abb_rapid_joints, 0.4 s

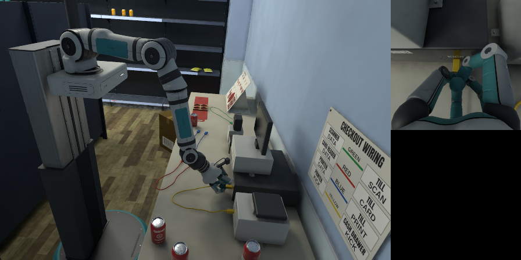R joints 16 83 84 -35 -34 165, 701 -98 41, 70 14 -70, -54 -55 -64, 18, tips 0 18 119, 19 -10 106, 3 11 134, 14 -17 87, -10 0 133. Torso joints 981. Base. Camera 604 -949 760, -6 88 -46, 99 10 5
MoveAbsJ [15.8,83.0,83.8,-35.0,-33.8,164.8], vmax, fine, tool0;
g_MoveTo 18.3;
Set_thumb [0.0,17.7,118.8];
Set_index [18.9,-10.1,106.1];
Set_middle [2.6,11.1,133.9];
Set_ring [14.0,-17.5,87.1];
Set_little [-10.0,0.4,133.4];
Set_torso [981.3];
Set_base [0.0,0.0,0.0];

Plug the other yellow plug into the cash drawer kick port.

MoveAbsJ [15.8,83.3,83.7,-34.4,-34.9,164.0], vmax, fine, tool0;
g_MoveTo 2.8;
Set_thumb [0.0,19.4,117.9];
Set_index [18.9,-10.2,105.4];
Set_middle [-3.5,-2.1,124.5];
Set_ring [12.7,-16.8,93.4];
Set_little [3.3,2.9,123.6];
Set_base [0.3,0.0,0.0];
